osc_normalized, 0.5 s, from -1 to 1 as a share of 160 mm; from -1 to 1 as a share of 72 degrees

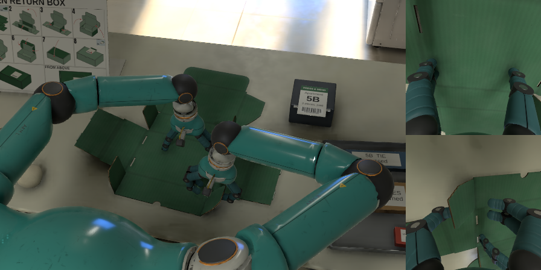R 427 -112 41, 1 22 -98, 7 97 22, 47, tips 0 -33 130, 12 31 130, -12 31 130. L 570 -20 16, 0 0 -100, 1 100 0, 126, tips 0 75 146, 12 -74 147, -12 -74 147. Base. Camera -245 -333 1061, 63 21 -75, 25 -97 -6

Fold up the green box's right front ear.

[0.030, 0.335, 0.048, 0.034, -0.006, 0.000, 0.48, 0.000, 0.059, -0.018, 0.000, -0.052, -0.013, 0.000, -0.052, -0.013, 0.000, 0.000, 0.000, 0.000, 0.000, 0.000, -0.86, 0.000, -0.003, -0.007, 0.000, -0.001, -0.006, 0.000, 0.000, 0.000, 0.000, 0.000, 0.000]
